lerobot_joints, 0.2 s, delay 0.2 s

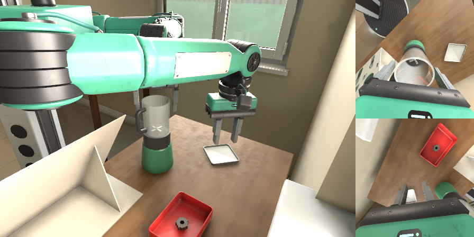R joints 103 48 -105 89 -81 85 116, 649 -318 1010, -1 -1 -100, -97 -23 1, 40. L joints 94 -6 -87 90 93 -92 16, 449 -186 1024, 0 0 -100, 99 16 0, 104. Torso joints 633. Base. Camera 538 -798 1329, -3 87 -49, 100 5 3
{"right_j1.pos": 103.2, "right_j2.pos": 47.6, "right_j3.pos": -105.5, "right_j4.pos": 88.7, "right_j5.pos": -81.3, "right_j6.pos": 85.1, "right_j7.pos": 116.4, "right_grip.pos": 36, "left_j1.pos": 93.7, "left_j2.pos": -6.3, "left_j3.pos": -87.5, "left_j4.pos": 89.8, "left_j5.pos": 93.3, "left_j6.pos": -92.0, "left_j7.pos": 15.8, "left_grip.pos": 95, "t1.pos": 633.4, "forward.pos": 0.0, "left.pos": 0.0, "turn_left.pos": 0.0}

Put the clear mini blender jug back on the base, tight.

{"right_j1.pos": 103.2, "right_j2.pos": 47.6, "right_j3.pos": -105.5, "right_j4.pos": 88.7, "right_j5.pos": -81.3, "right_j6.pos": 85.0, "right_j7.pos": 116.4, "right_grip.pos": 36, "left_j1.pos": 97.7, "left_j2.pos": -6.6, "left_j3.pos": -82.6, "left_j4.pos": 88.5, "left_j5.pos": 97.2, "left_j6.pos": -96.5, "left_j7.pos": 15.4, "left_grip.pos": 95, "t1.pos": 633.4, "forward.pos": 0.0, "left.pos": 0.0, "turn_left.pos": 0.0}
